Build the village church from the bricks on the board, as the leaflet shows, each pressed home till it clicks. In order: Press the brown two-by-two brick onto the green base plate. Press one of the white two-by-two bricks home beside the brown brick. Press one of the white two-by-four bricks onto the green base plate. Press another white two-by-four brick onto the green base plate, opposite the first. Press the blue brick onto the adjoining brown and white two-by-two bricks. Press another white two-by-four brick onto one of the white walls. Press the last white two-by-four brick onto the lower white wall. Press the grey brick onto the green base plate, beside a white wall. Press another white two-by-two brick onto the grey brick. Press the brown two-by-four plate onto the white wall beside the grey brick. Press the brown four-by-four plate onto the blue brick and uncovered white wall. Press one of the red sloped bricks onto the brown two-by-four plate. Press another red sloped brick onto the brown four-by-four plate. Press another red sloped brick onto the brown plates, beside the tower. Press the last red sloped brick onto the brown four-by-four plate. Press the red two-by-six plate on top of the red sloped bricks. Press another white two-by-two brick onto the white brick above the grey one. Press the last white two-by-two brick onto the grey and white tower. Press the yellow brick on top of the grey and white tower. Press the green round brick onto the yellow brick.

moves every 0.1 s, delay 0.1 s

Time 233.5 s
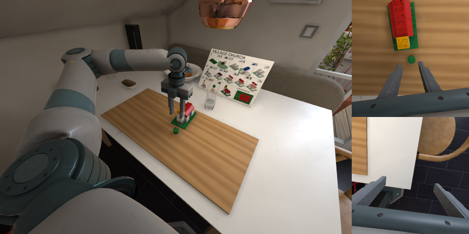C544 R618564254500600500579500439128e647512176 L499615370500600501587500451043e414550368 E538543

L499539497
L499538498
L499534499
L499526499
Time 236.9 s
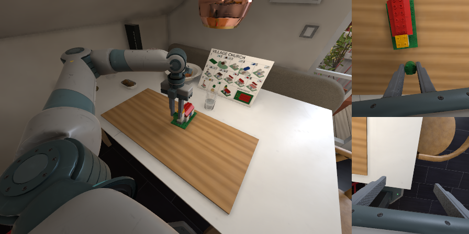C544 R618564254500600500579500439128e647512176 L500610373500600500587500451030e416547369 E538543

L518493549500503500500
L515504539e520501507
L508510524e512502504
L503509510
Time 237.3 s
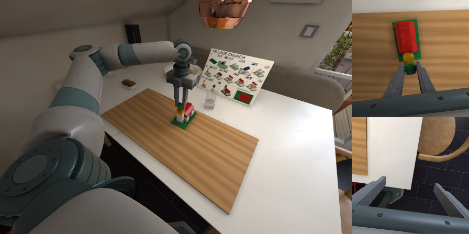C544 R618564254500600500579500439128e647512175 L505610385500600499586500449030e422547371 E538543

hold
hold
hold
hold
L499501500
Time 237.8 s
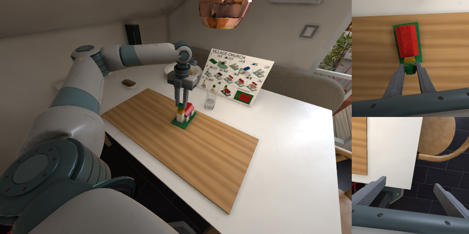C544 R618564254500600500579500439128e647512176 L505611387500600500586500449030e422547371 E538543

L499503500
L499505500
L500505499
L500504499
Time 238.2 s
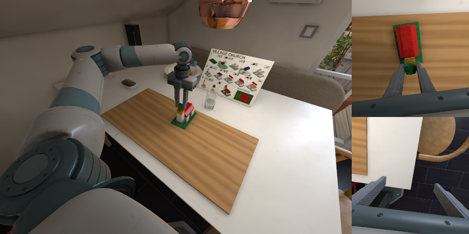C544 R618564254500600500579500439128e647512176 L505612387500600500586500449030e422548371 E538543

L500503499
L500503499
L499503499
L499503499
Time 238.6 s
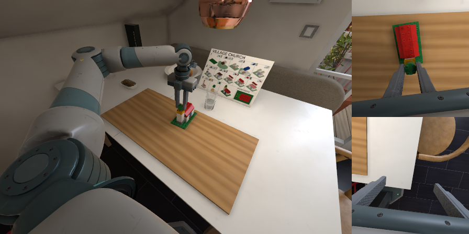C544 R618564254500600500579500439128e647512176 L505613387500600500586500449030e422548371 E538543

L499504499
L499508499
L499511499
L499511499
